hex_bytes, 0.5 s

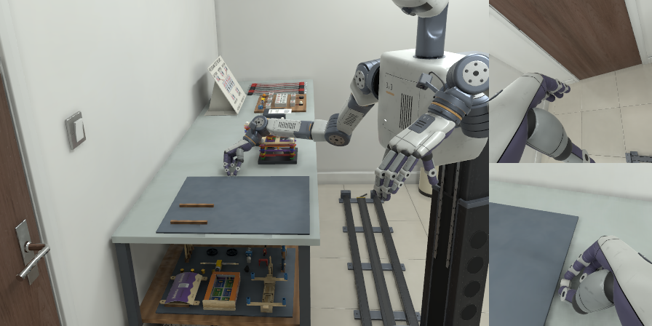R -90 746 1799, -11 83 -55, -98 0 19, 2, tips 15 35 124, 15 60 126, 7 44 72, -10 40 64, -21 39 58. L 282 394 846, 0 100 0, 95 0 30, 96, tips 15 12 123, 21 -106 124, 4 -106 125, -13 -107 122, -28 -104 102. Base. Camera 761, -2 37 93, 100 6 0

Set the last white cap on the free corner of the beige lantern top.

8AD7FC7968135C37E1FFF800800800800800800800800800800800800800800800800800800800800800000800800800800800800800800800800800800800800800800800800
